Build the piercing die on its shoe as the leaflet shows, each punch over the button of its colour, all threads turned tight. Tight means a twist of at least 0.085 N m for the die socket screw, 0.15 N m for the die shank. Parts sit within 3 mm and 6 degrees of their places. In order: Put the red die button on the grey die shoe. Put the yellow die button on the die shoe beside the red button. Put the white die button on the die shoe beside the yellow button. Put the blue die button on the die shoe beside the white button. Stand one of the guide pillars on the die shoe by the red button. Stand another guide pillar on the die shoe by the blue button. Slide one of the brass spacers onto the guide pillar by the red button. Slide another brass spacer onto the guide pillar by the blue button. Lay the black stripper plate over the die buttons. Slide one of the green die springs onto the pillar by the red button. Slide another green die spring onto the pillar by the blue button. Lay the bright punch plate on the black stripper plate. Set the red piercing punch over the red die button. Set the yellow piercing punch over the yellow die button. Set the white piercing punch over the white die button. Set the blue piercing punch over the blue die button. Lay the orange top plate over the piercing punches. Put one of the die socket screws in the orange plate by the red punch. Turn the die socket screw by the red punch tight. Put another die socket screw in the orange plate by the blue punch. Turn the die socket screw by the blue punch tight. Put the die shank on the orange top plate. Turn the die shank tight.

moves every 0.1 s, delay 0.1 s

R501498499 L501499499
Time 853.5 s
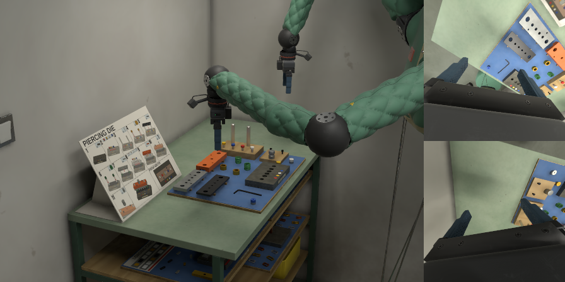C521 R575682874500600500499500400110e628511884 L499684720500600500501500600110e571638615

B501503500
B504510500
B508519500
B512528500
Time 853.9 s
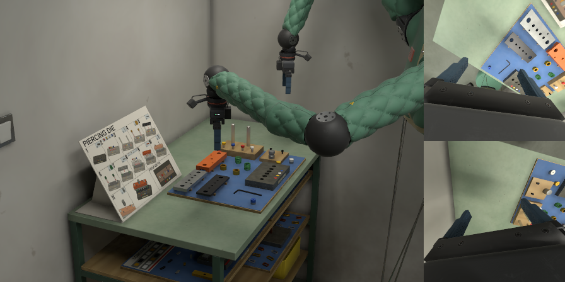C521 R575682872500600499499499400110e627511882 L498684718500600499501501600110e570638613

L500500495 B516537500
B519545500
B523553500
B525558500
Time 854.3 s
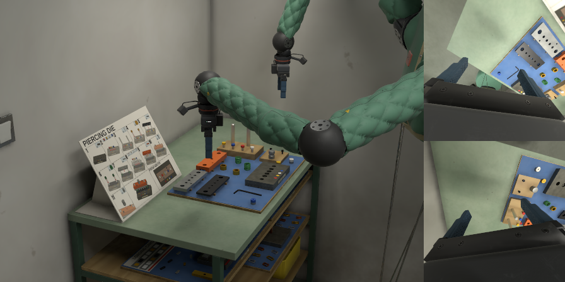C521 R565682851500600500499500400110e618511860 L489684697500600500501500600110e561638592

B526560500
B527563500
B527564500
B526562500
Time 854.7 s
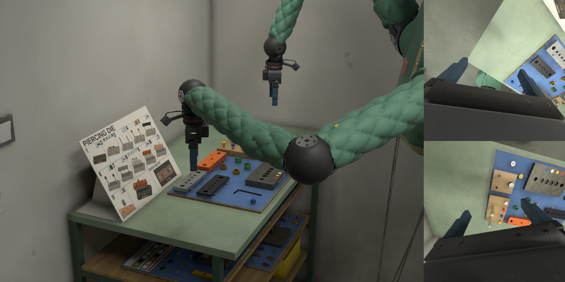C521 R554682825500600500499500400110e607511835 L477684671500600500501500600110e549638567

B525560500
B524556501
B522551501
B518543500
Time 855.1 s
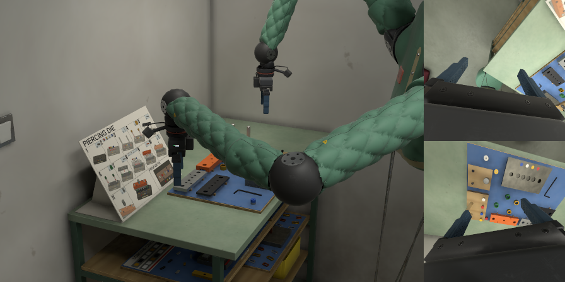C521 R543682801500600500499500400110e597511812 L467684647500600500501500600110e539638543

B515535500
B511525500
R503500503 B507516500
hold
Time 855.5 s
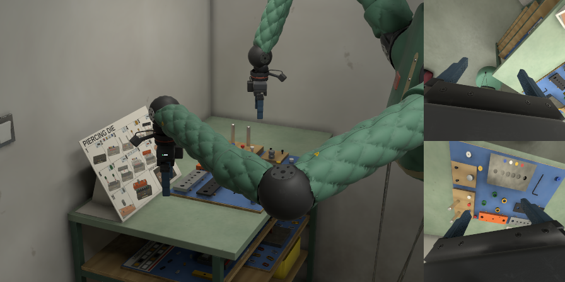C521 R538682789500600500499500400110e592511800 L462684635500600500501500600110e534638532

hold
B500500500
hold
hold
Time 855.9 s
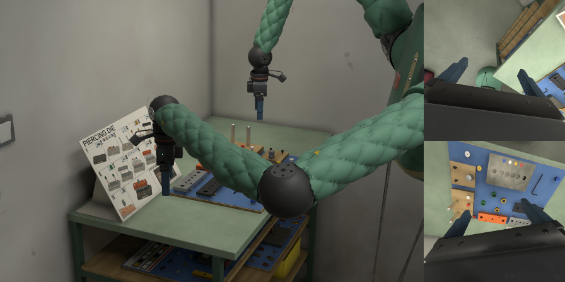C521 R539682790500600499499499400110e591511800 L462683636500600500501500600110e533638531

L500500496
hold
hold
R499502503500497500497e497513512
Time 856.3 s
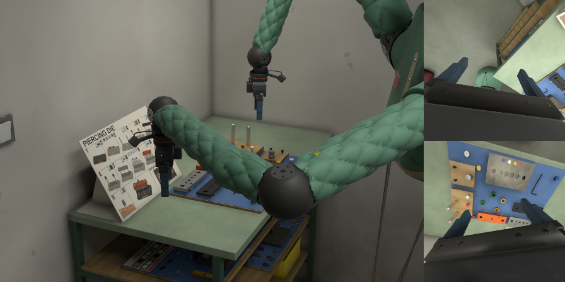C521 R538682789500600500499500400110e591511799 L462684635500600500501500600110e534638531

R495506507500494500488e500521522
R489512513500489500500e506535538
R482517518500483500484e511548549
R476523525500478501500e505555546
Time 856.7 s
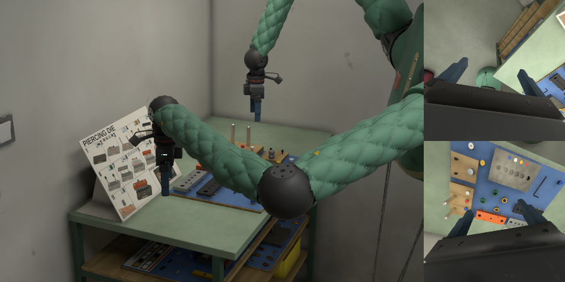C521 R533687795501600499515499401084e596523814 L462684636500600500501500600110e533638531

R471528529500474501486e496556537
R470528530501473500500
R469529530501473500487
R470528530500473501500e488553521
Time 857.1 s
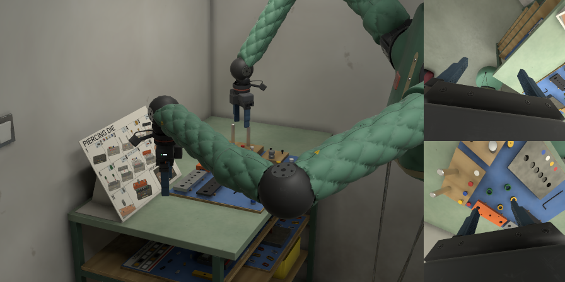C521 R520701809501600500552499414057e596544827 L462684636500600500501500600110e534638531

R470529531500472501486e485552516
R470529531501472501500e481551511
R471530530501473501491e479547506
R474530526500476501500e477544502
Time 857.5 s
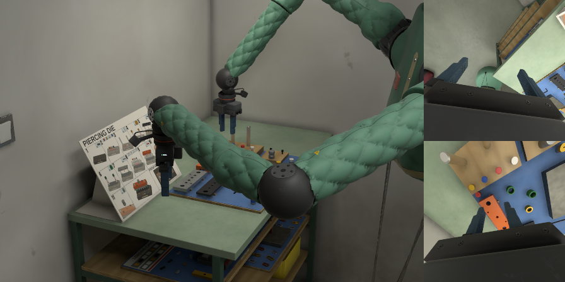C521 R507714822501600500581499442034e592564834 L462684636500600500501500600110e534638531

R480530519500481501500e476538498
R489529510500490502500e474531494
R496528502e475525492
R499521499501499501500e480521493
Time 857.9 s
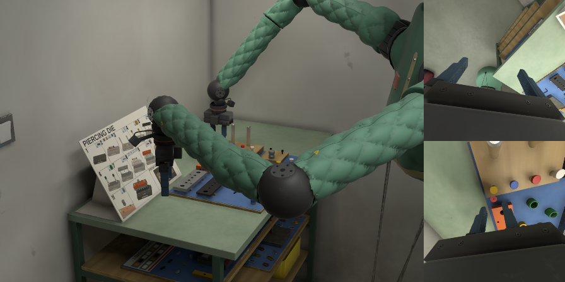C521 R502728829500600500590499457034e586575833 L462684636500600500501500600110e534638531

R500513498e483518494
R501505498e488511495
R502500499e490509496
Re492508497
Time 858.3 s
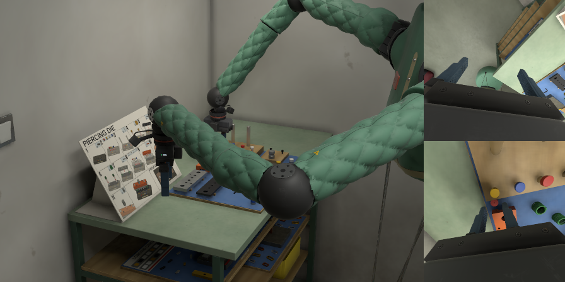C521 R501732828500600500590500457034e583578833 L462684636500600500501500600110e534638531

hold
hold
hold
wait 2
R502496498
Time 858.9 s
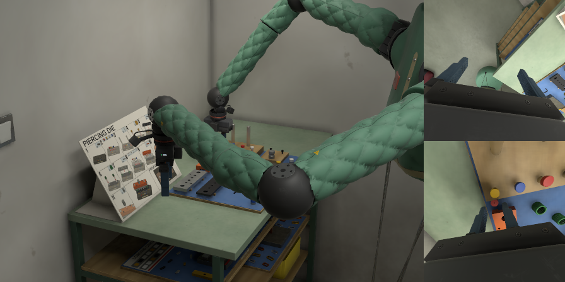C521 R501732828500600500590500457034e583578833 L462684636500600500501500600110e534638531

R502495498
hold
hold
hold
R502500500
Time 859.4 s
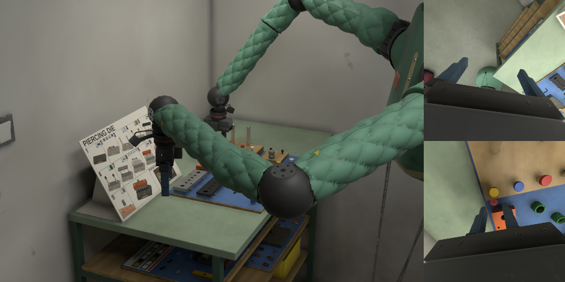C521 R501731828500600500590500457034e584578833 L462684636500600500501500600110e534638531

R503503500
R503507500e487510494
R503510500499500500500e475506486
R502508499e469499480
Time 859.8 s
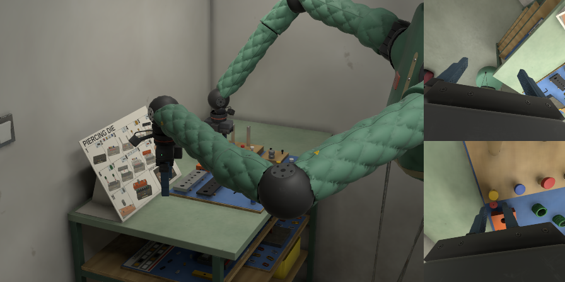C521 R502735829500600499590500457034e580578831 L462684636500600500501500600110e534638531

R500504499e470499480
R501501499
hold
hold
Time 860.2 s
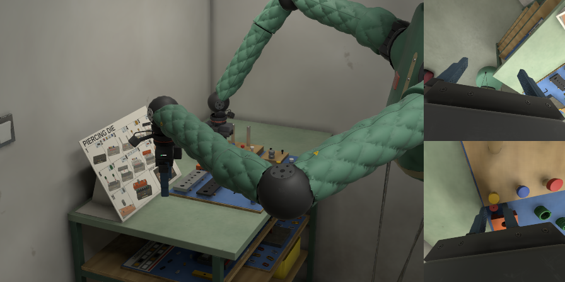C521 R502737828500600499590499457034e574575827 L462684635500600500501500600110e534638531

hold
R501497500501501500466
hold
hold
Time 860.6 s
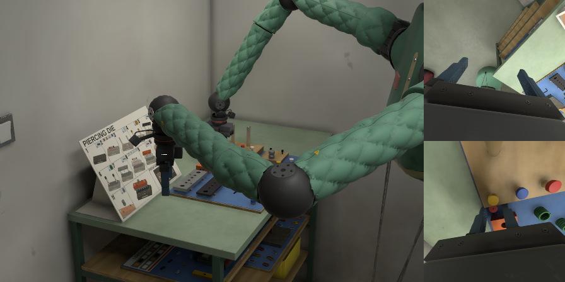C521 R502737829500600500590500456018e574575826 L462684636500600500501500600110e534638531

R501498498
hold
hold
hold
hold
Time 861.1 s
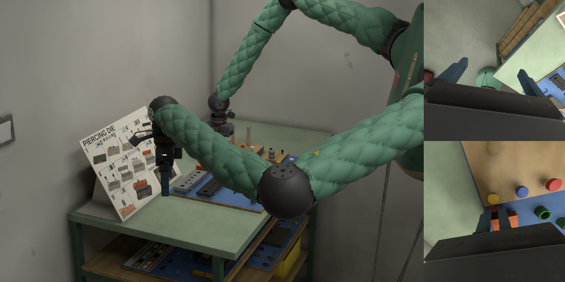C521 R502737829500600500590500456016e574575826 L462684636500600500501500600110e534638531

hold
hold
Re494507497
R502499499
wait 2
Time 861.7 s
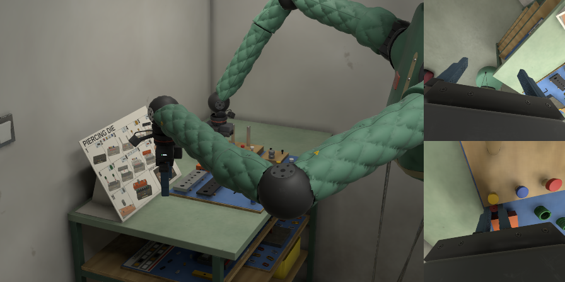C521 R502737829500600500590500456016e573575826 L462684636500600500501500600110e534638531

R502494499
R502488499e497501498
R501478498e501494499
R503470495e504487499
R510471485e502482496
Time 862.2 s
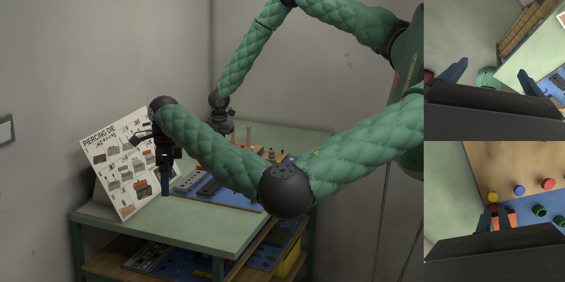C521 R502731828500600500590500456016e576569826 L462684636500600500501500600110e534638531

R517476475e496480491
R522486465500499500500e489482486
R526493457e482483480
R528498456e479485478
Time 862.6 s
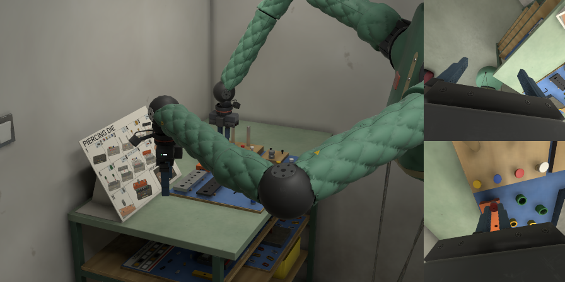C521 R509723817499600500590500457016e574557820 L462684635500600500501500600110e534638531

R529498455e485492485
R529497456e496500497
R530497456e504507506
R529497456e506511510
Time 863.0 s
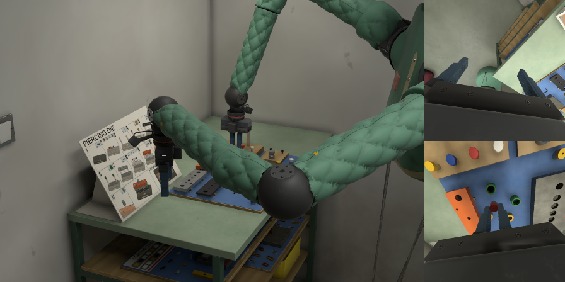C521 R521723798500600500590500457016e571551816 L461684635500600500501500600110e534638531

R529498456e506515512
R528498456e503516510
R528498455e496513503
R528498455
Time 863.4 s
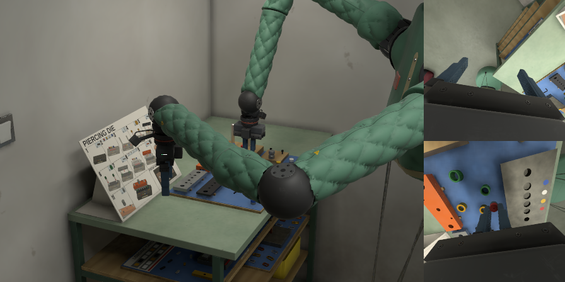C521 R533723779500600500590500457016e574555820 L462684636500600500501500600110e534638531

R527499458
R522506466
R516513477
R509514489
